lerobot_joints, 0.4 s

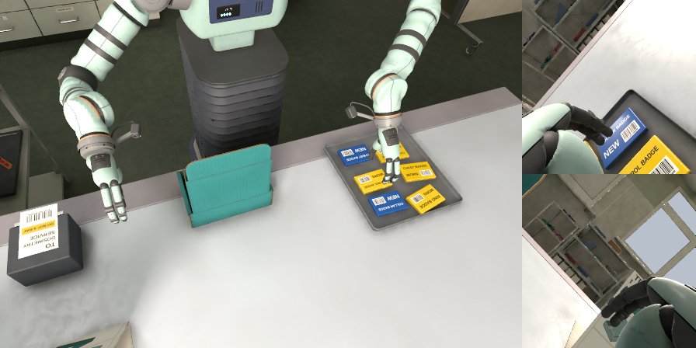R joints 25 53 7 104 53 -58 34, 610 -412 949, 53 0 -85, 85 0 53, 43, tips 13 12 104, 18 67 105, 3 68 105. L joints 97 58 -100 92 71 -53 88, 627 194 850, 0 0 -100, -100 3 0, 67, tips 13 0 104, 18 -79 105, 3 -79 105. Torso joints 195. Base. Camera 1017 -295 1541, -55 23 -81, 35 94 3
{"right_j1.pos": 24.5, "right_j2.pos": 52.6, "right_j3.pos": 6.7, "right_j4.pos": 104.3, "right_j5.pos": 52.6, "right_j6.pos": -58.1, "right_j7.pos": 34.1, "right_grip.pos": 54, "right_thumb_x.pos": 12.9, "right_thumb_y.pos": 11.6, "right_thumb_z.pos": 104.2, "right_index_x.pos": 17.9, "right_index_y.pos": 67.3, "right_index_z.pos": 105.3, "right_middle_x.pos": 3.5, "right_middle_y.pos": 67.6, "right_middle_z.pos": 105.0, "left_j1.pos": 96.6, "left_j2.pos": 58.1, "left_j3.pos": -100.0, "left_j4.pos": 92.1, "left_j5.pos": 71.3, "left_j6.pos": -53.4, "left_j7.pos": 88.2, "left_grip.pos": 83, "left_thumb_x.pos": 12.9, "left_thumb_y.pos": 0.4, "left_thumb_z.pos": 104.4, "left_index_x.pos": 17.7, "left_index_y.pos": -79.0, "left_index_z.pos": 105.2, "left_middle_x.pos": 3.3, "left_middle_y.pos": -79.1, "left_middle_z.pos": 105.1, "t1.pos": 194.9, "forward.pos": 0.0, "left.pos": 0.0, "turn_left.pos": 0.0}

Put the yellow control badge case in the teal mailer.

{"right_j1.pos": 24.5, "right_j2.pos": 52.6, "right_j3.pos": 6.7, "right_j4.pos": 104.4, "right_j5.pos": 52.7, "right_j6.pos": -58.1, "right_j7.pos": 34.0, "right_grip.pos": 54, "right_thumb_x.pos": 13.1, "right_thumb_y.pos": 11.3, "right_thumb_z.pos": 104.2, "right_index_x.pos": 17.9, "right_index_y.pos": 67.7, "right_index_z.pos": 105.3, "right_middle_x.pos": 3.5, "right_middle_y.pos": 67.7, "right_middle_z.pos": 105.0, "left_j1.pos": 91.0, "left_j2.pos": 54.7, "left_j3.pos": -99.8, "left_j4.pos": 89.3, "left_j5.pos": 64.3, "left_j6.pos": -52.3, "left_j7.pos": 93.4, "left_grip.pos": 83, "left_thumb_x.pos": 13.0, "left_thumb_y.pos": 0.2, "left_thumb_z.pos": 104.3, "left_index_x.pos": 17.6, "left_index_y.pos": -78.8, "left_index_z.pos": 105.3, "left_middle_x.pos": 3.3, "left_middle_y.pos": -78.8, "left_middle_z.pos": 105.1, "t1.pos": 194.8, "forward.pos": 0.0, "left.pos": -0.1, "turn_left.pos": 0.0}
